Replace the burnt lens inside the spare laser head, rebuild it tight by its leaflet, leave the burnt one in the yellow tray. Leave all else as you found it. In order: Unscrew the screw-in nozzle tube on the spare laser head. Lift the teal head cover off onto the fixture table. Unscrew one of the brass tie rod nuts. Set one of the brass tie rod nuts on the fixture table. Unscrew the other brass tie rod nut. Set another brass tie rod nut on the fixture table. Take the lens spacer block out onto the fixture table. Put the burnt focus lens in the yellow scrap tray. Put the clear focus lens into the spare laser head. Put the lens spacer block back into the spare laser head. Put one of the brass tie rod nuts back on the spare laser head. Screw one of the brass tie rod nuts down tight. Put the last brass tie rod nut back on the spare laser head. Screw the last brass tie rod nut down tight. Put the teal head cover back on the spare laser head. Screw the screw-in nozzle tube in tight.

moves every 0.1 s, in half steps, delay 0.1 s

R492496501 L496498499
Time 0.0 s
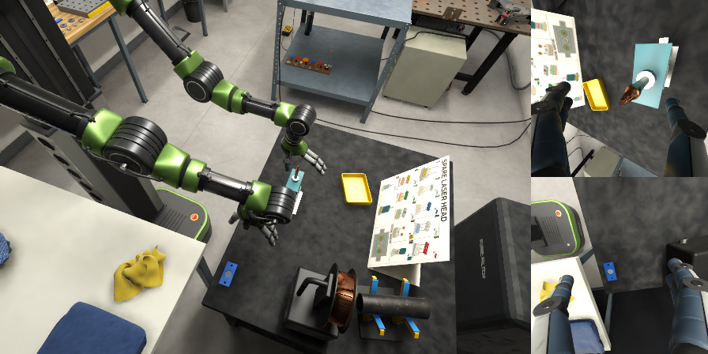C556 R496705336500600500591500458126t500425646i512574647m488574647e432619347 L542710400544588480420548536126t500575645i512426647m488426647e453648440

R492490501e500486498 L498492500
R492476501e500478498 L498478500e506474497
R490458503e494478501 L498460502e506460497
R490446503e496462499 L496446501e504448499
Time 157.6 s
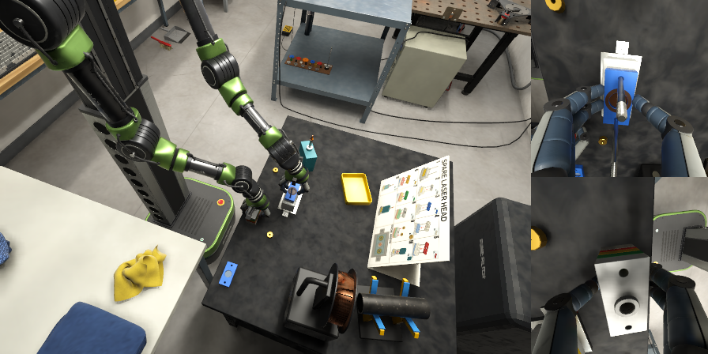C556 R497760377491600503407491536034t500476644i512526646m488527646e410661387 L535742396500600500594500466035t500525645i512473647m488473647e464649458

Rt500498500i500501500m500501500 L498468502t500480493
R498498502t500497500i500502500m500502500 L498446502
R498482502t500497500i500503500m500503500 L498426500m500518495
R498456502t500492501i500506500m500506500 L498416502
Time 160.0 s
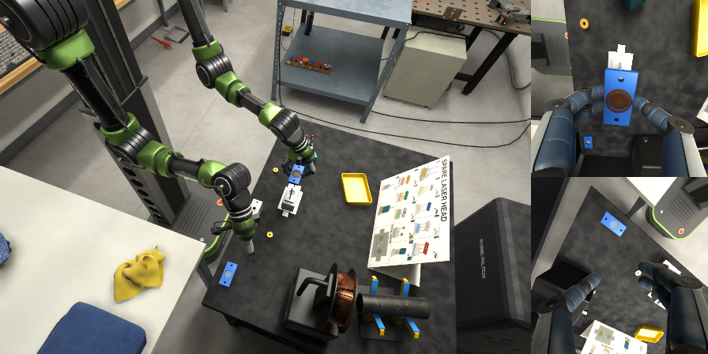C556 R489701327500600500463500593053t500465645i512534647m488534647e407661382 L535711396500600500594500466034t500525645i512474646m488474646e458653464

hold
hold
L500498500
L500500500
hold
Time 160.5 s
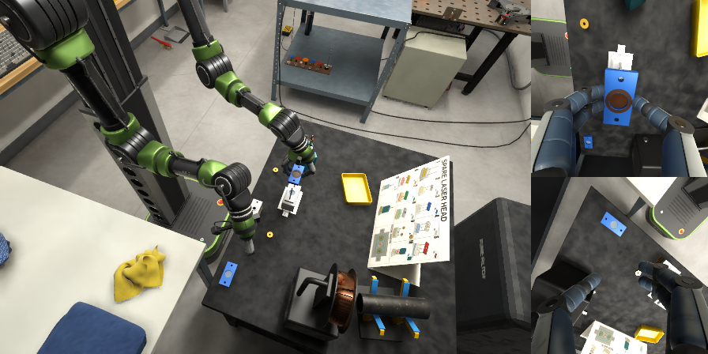C556 R490701327500600500463500593053t500465645i512534647m488534647e407661382 L535711395500600500594500466034t500525645i512474646m488474646e459653464

hold
hold
R490460511 L498470512498496500500
R483424520500504500500 L498446526498490500500
R478392525 L499440564500476500500
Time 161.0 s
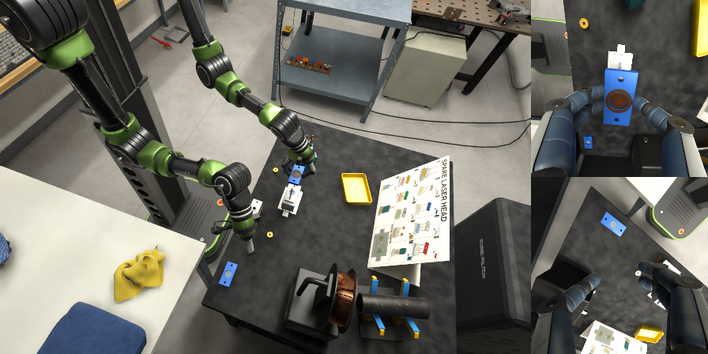C556 R489700327500600500463500593053t500465645i512534647m488534647e407661382 L535711396500600500594500466034t500525645i512474646m488474646e459653464

R476386529500506500500 L499456605500462500500
R476384527 L500474641500450500500
R476384529500506500500 L502484658500444500500
R476384527 L502490660502442500500
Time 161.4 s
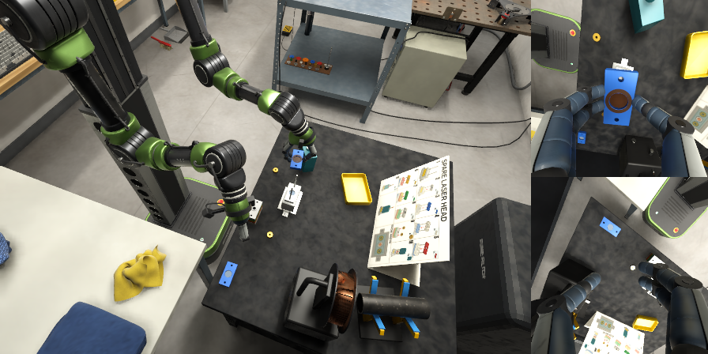C556 R485679331501600500465500594053t500465645i512534647m488534647e409661382 L535702413500600499599500488034t500525645i512474646m488474646e453658474

R476390527500506502500 L503494654502444500500
R483422518 L502496646502446500500
L502496644502446500500
R495486503 L500494643502446500500
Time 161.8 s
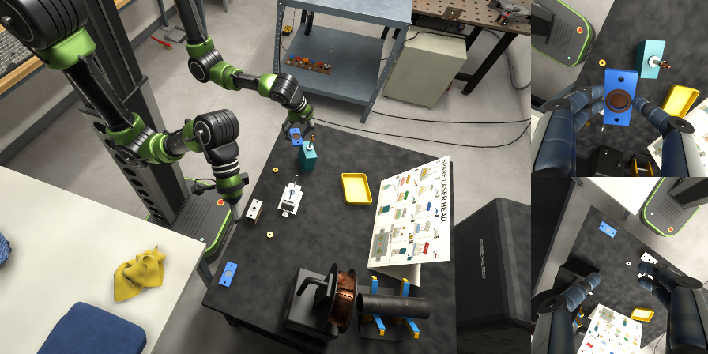C556 R482664335501600499468501595053t500465645i512534647m488534647e413660380 L536701436500600499599500517034t500525645i512474646m488474646e448660481

L500494645502446500500
L500494645502448500500
L502494646502448500500
L502494644502448500500
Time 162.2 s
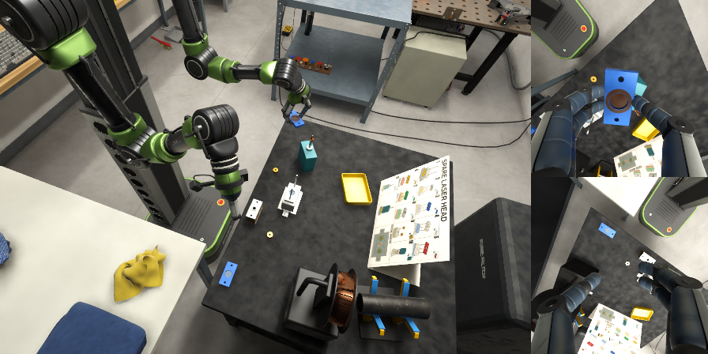C556 R482662335500600500468500595053t500465645i512534647m488534647e414660380 L536700460500600499588500547034t500525645i512474646m488474646e443661487

L502494644502446500500
L502494644502446500500
L502494644502448500500
L500494643502448498500
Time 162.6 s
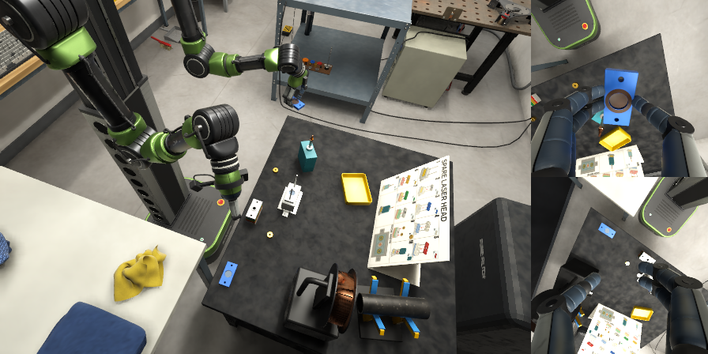C556 R482662335500600500468500595053t500465645i512534647m488534647e414660380 L537699484500600499570500572034t500525645i512474646m488474646e442662490

L500494643502448498500
L502494644502446500500
L502494644502446500500
L502494646502446500500
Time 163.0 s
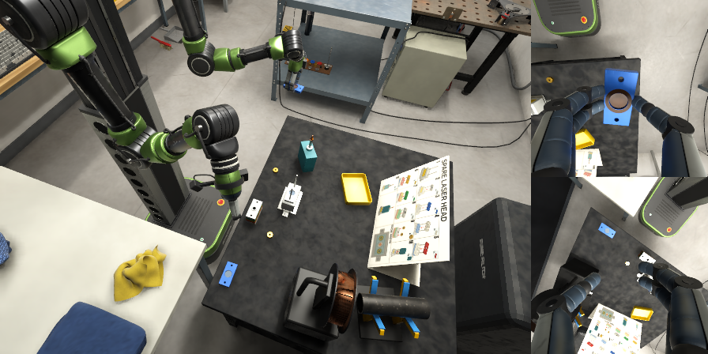C556 R482662336500600500468500595053t500465645i512534647m488534647e414660380 L537699511500600499541500591034t500525645i512474646m488474646e446661493

L502494646502448500500
L502494644502448500500
L502494644502448500500
L500492643502448500500
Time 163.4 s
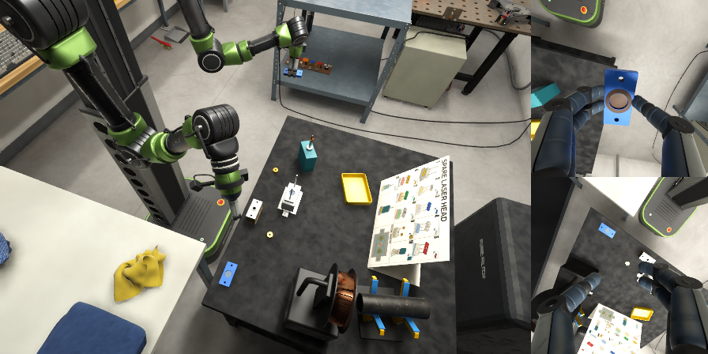C556 R482662336500600500468500595053t500465645i512534647m488534647e414660380 L537698536500600500512500599034t500525645i512474646m488474646e454659499

L500492643502448500500
L500492643502448500500
L500492641502446500500
L500492641502446500500
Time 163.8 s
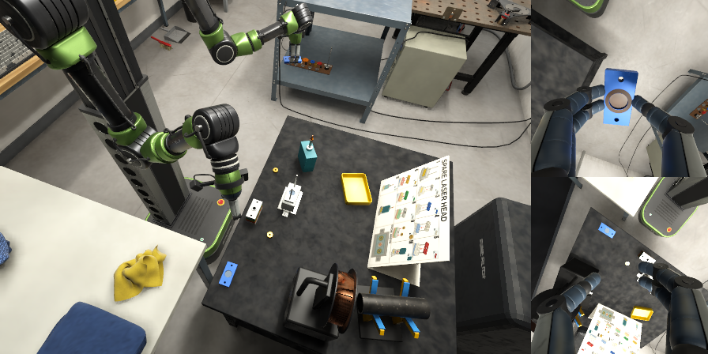C556 R482662336500600500468500595053t500465645i512534647m488534647e414660380 L538697560500600500481500598034t500525645i512474646m488474646e465654509

L500492641502448500500
L500490641502448500500
L499490633502450498500
L497490594502464498500
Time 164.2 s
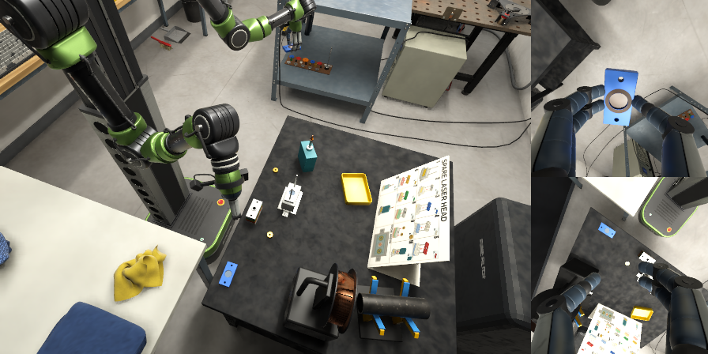C556 R482662336500600500468500595053t500465645i512534647m488534647e414660380 L538697584499600500451500587034t500525645i512474646m488474646e476645523

hold
L496496514
hold
hold
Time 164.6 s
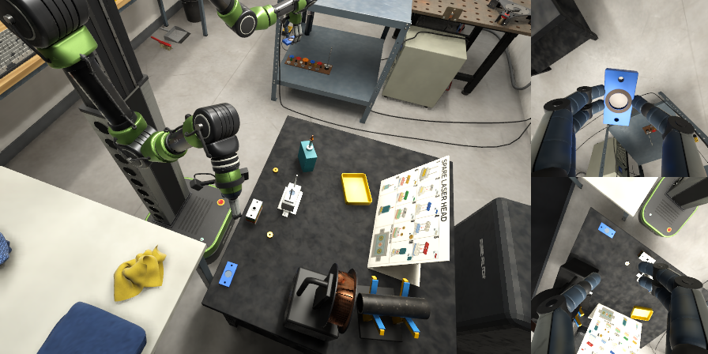C556 R482662336500600500468500595053t500465645i512534647m488534647e414660380 L538696594500600500441500581034t500525645i512474646m488474646e479642527

hold
hold
hold
L496496497
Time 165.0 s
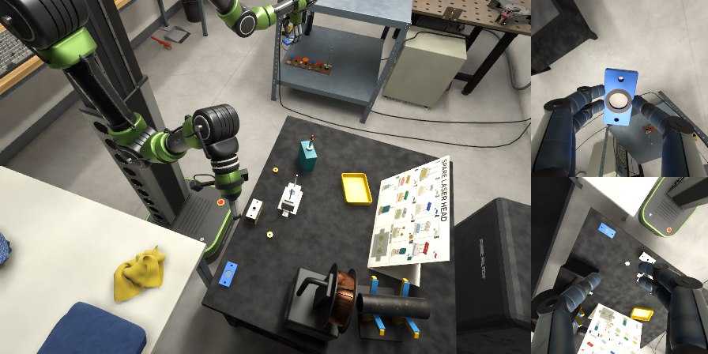C556 R482662336500600500468500595053t500465645i512534647m488534647e414660380 L538696593500600501441499581034t500525645i512474646m488474646e479641527

L497496495
hold
hold
R496500497
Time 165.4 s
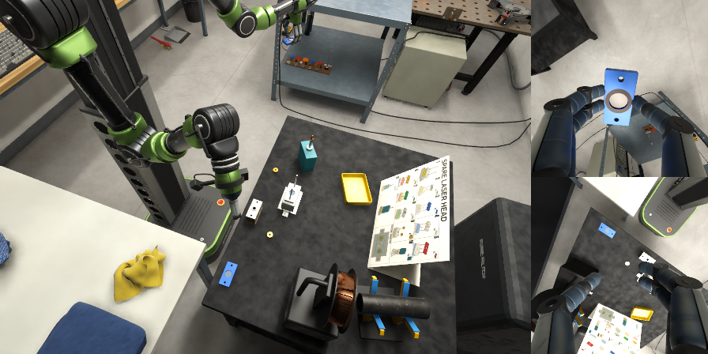C556 R482662336500600500468500595053t500465645i512534647m488534647e414660380 L538696593500600501441499581034t500525645i512474646m488474646e478642527

Lt500482494i500518494m500518494
hold
B500501497
B499504487
